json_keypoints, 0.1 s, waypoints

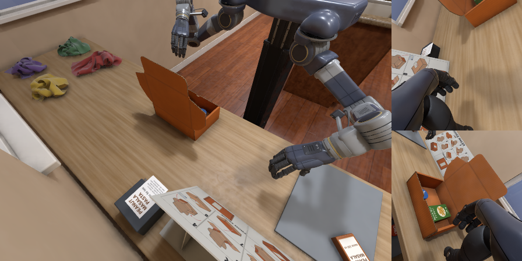R 375 -219 200, 29 11 -95, 56 79 26, 42, tips 15 19 124, 21 75 125, 4 75 125, -13 75 121, -27 78 109. L 447 452 121, 13 10 -99, -67 74 -2, 74, tips 15 -2 125, 21 -91 126, 4 -91 125, -13 -91 121, -28 -93 108. Base. Camera 812 475 638, -36 -50 -79, -79 61 -2
{"right": {"points": [341.0, -232.7, 313.8, 358.2, -243.8, 191.6, 392.7, -195.2, 207.6], "thumb": [15.1, 18.6, 124.4], "index": [20.6, 75.3, 125.2], "middle": [3.7, 75.3, 125.2], "ring": [-12.8, 75.4, 121.3], "little": [-27.0, 78.0, 109.4]}, "left": {"points": [430.8, 440.3, 239.5, 415.5, 486.5, 120.2, 478.4, 417.1, 122.0], "thumb": [15.1, -2.3, 124.7], "index": [21.1, -91.0, 125.8], "middle": [3.8, -91.1, 125.2], "ring": [-12.9, -91.2, 121.4], "little": [-27.5, -93.4, 107.7]}, "base": [0.0, 0.0, 0.000]}

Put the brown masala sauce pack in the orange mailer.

{"right": {"points": [341.4, -233.4, 314.0, 358.9, -244.1, 192.0, 392.3, -196.1, 207.5], "thumb": [15.2, 18.8, 124.3], "middle": [3.8, 75.0, 125.2], "ring": [-12.7, 75.6, 121.1], "little": [-27.1, 78.1, 109.4]}, "left": {"points": [429.9, 490.9, 238.5, 413.1, 538.5, 120.0, 480.6, 473.8, 121.3], "thumb": [15.2, -1.6, 124.8], "index": [21.1, -91.0, 125.9], "middle": [3.9, -91.0, 126.0], "ring": [-12.8, -91.4, 121.4], "little": [-27.3, -92.7, 108.1]}, "base": [0.1, -0.5, 0.000]}
